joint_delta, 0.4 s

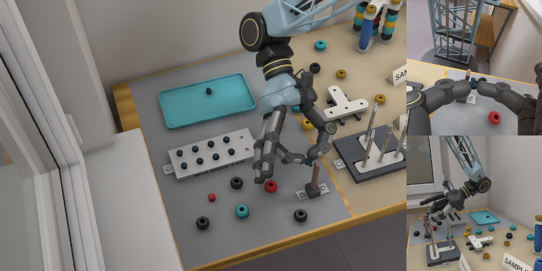R joints 3 57 31 92 -3 95 -73, 503 209 879, -88 -7 -47, -16 97 16, 7, tips 0 -17 158, 30 101 174, 0 14 161, -30 95 177. Torso joints 448. Base. Camera -47 462 1715, 62 -6 -78, -19 -98 -8

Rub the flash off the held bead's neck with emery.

R499503500495500505500493t500510494i500500500m500484490r500500499 B500500500
